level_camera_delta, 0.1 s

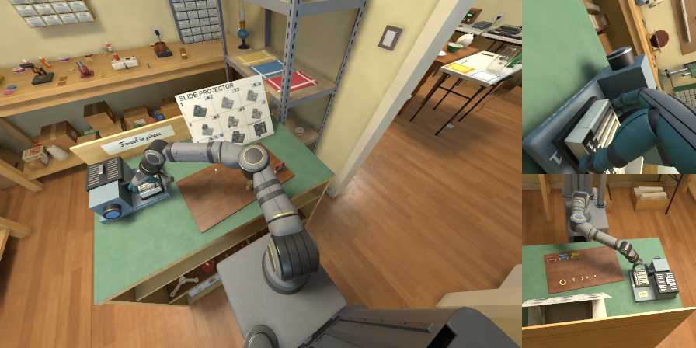R -445 577 388, -17 94 29, -86 0 -51, 69, tips 14 0 105, 20 81 105, 5 81 105. Base. Camera 639, 0 79 62, 100 0 0

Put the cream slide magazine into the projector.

R500502500500500500485t500517500i499490501m499492500 B500500500
